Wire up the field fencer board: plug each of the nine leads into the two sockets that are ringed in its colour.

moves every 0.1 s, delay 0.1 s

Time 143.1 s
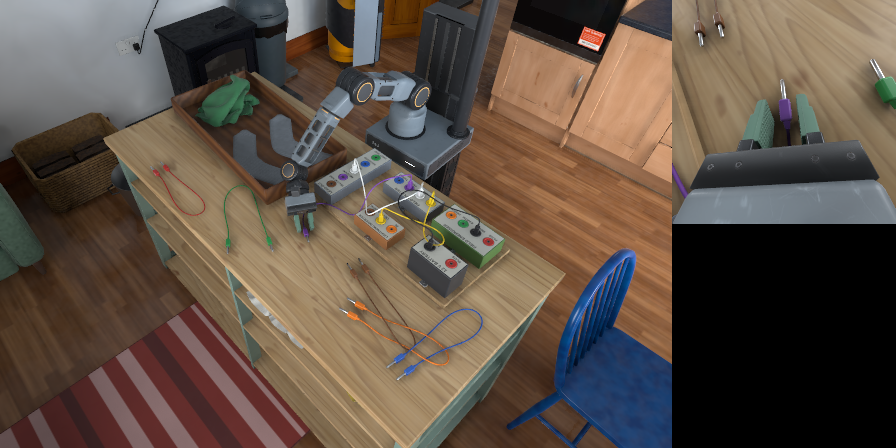C548 R479787505520550416403500476031e519707589

R500502500500500500469
hold
hold
hold
hold
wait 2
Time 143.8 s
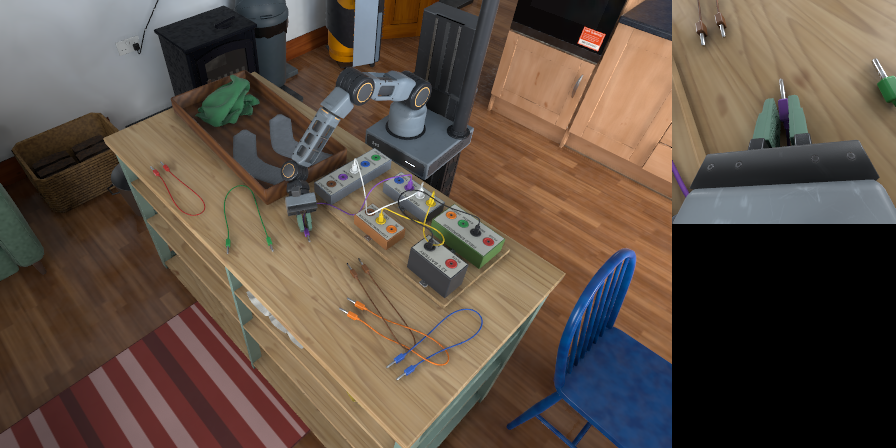C548 R480787505521549416403500476014e519707589

hold
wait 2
R500479500502500501500
R501457501504501501500
R505447504508502501500
R508451508514503500500
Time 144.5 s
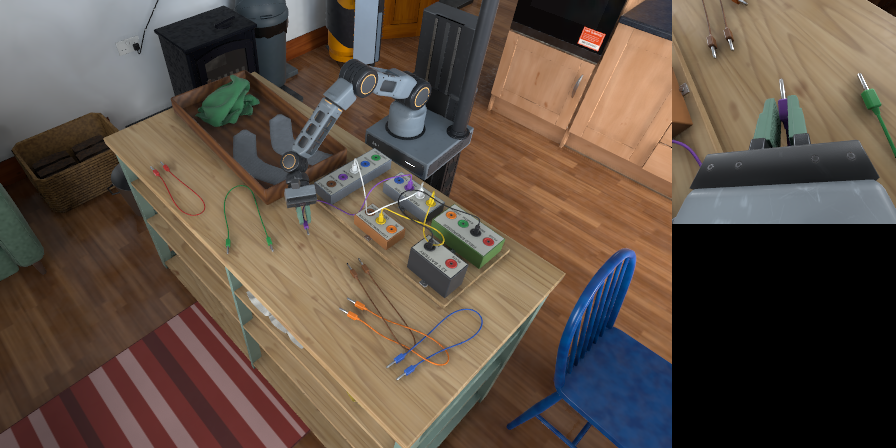C548 R480775506519553418403500477013e521701591

R511455512520503501500
R514458517524504501500
R514462521526505501500
R514467525527505501500
R515473528527505501500
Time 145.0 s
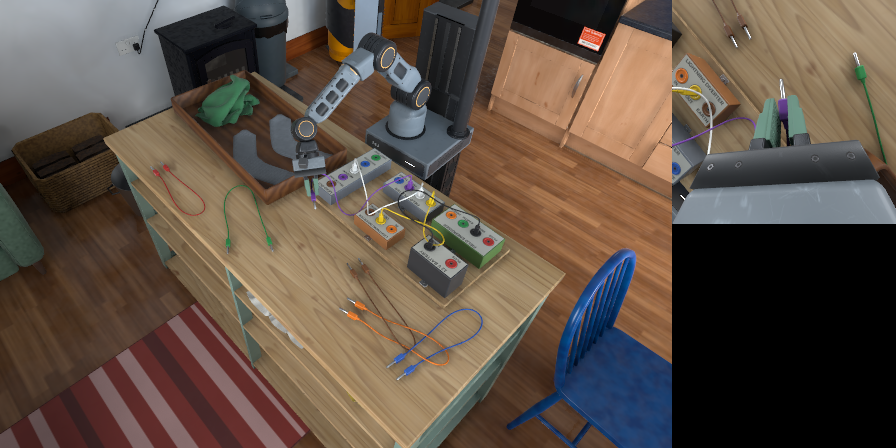C548 R486753514513582444401506486013e535683598

R515478530527505501500
R516485532527505501500
R517491534527505501500
R518497534527505501500
R519502535528505501500
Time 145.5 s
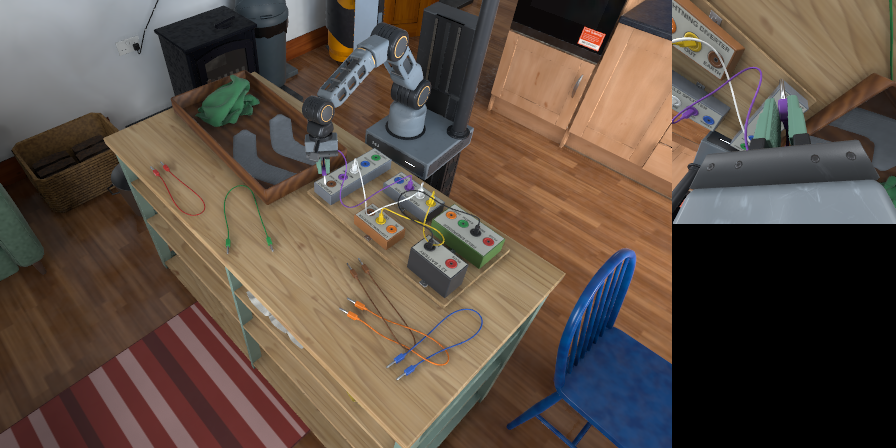C548 R495744531507599487400507499013e544676601

R520508535527505501500
R521512534527505501500
R522513533527505500500
R521516530526505500500
R516525522519503500500
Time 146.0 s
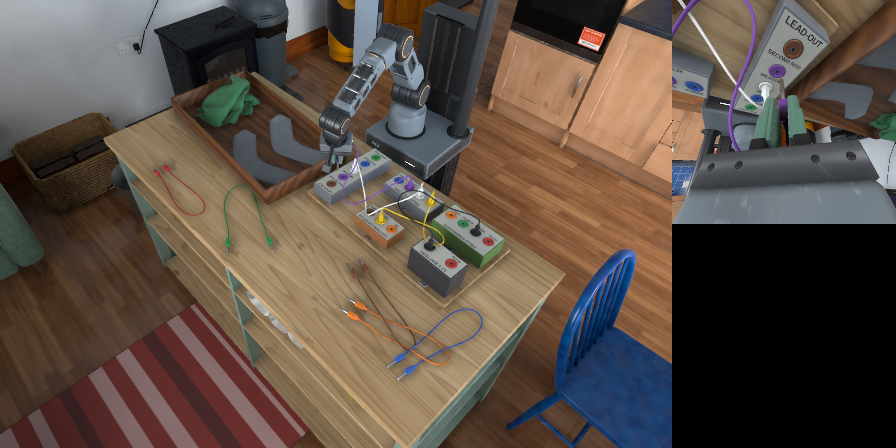C548 R506748549506594535401502512013e548675599

R509532512511501499500
R504527505505501499500
R503517503502501500500
R502508501501500500500
hold
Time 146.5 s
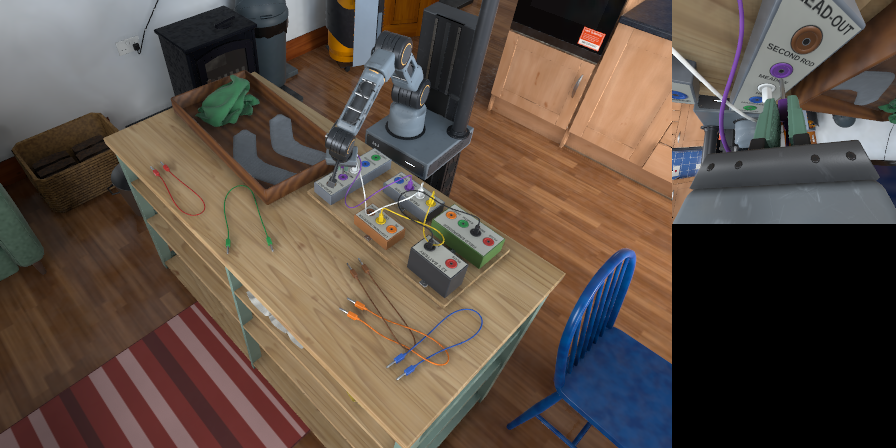C548 R510760554507587549401500514013e547679594

hold
R500500501
hold
hold
hold
R500504501505500501500
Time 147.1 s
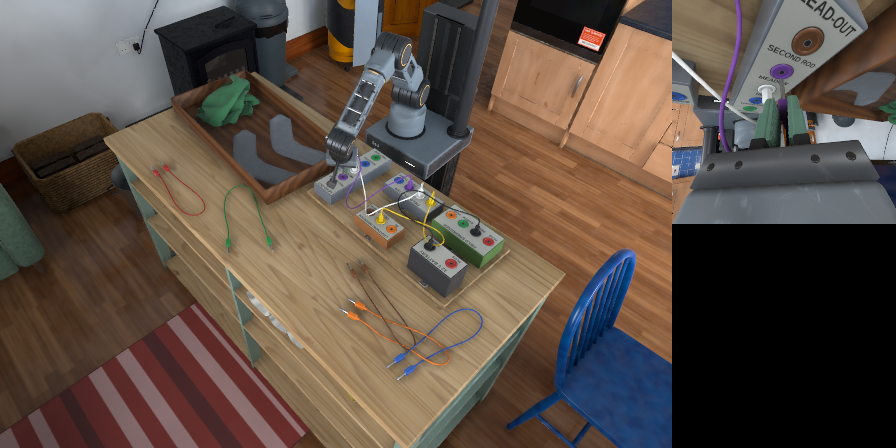C548 R510761554507587549401500514013e547679594

R500508502508500501500
R500510501506500500500
R500508501
R500509501
R500511500
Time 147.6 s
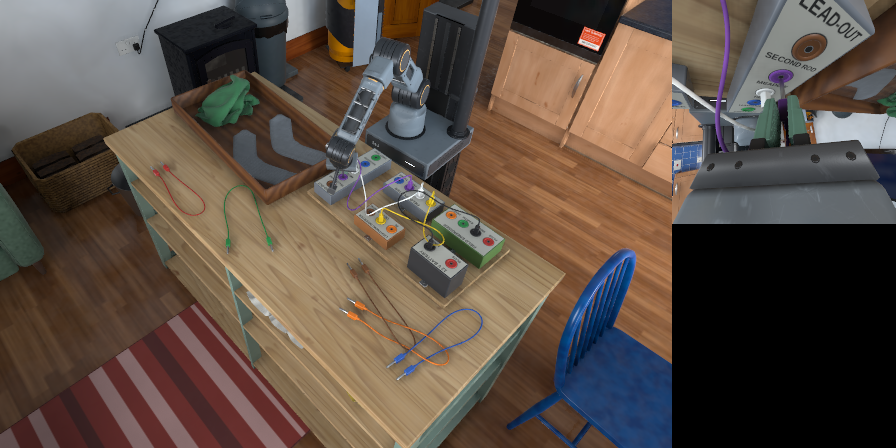C548 R510764555507583556401499514013e545682590

R500507500
hold
hold
R500512500
R500523500
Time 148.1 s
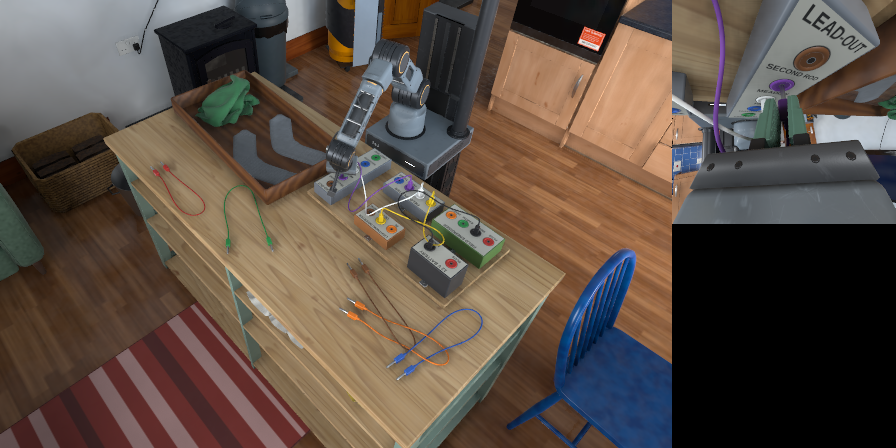C548 R510767555507583556401499514013e545683590

R500524500
R500520500
hold
hold
R500507500
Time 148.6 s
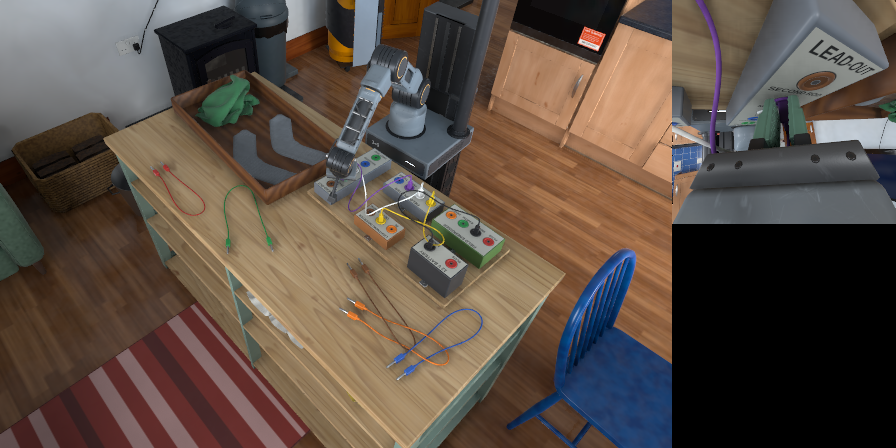C548 R510773555507582557401498514014e543686587

R500502500
R501500500
hold
hold
R500499500
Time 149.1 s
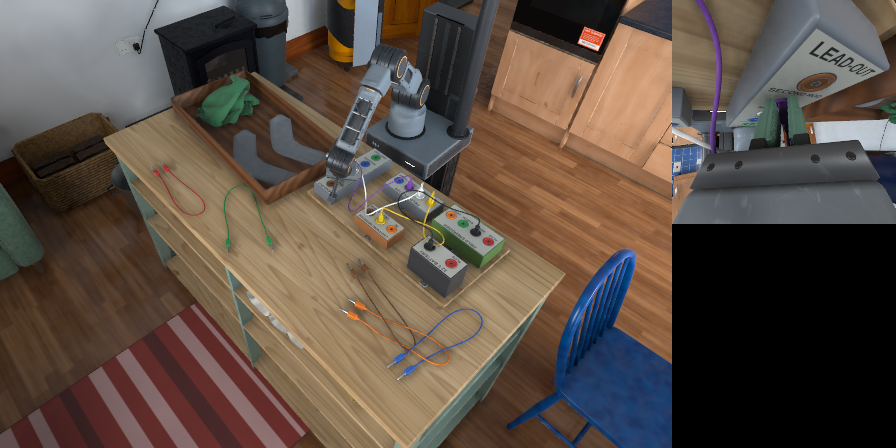C548 R510773555507582556401498514013e544685587

R500498500
hold
R500499499500500500517
hold
hold
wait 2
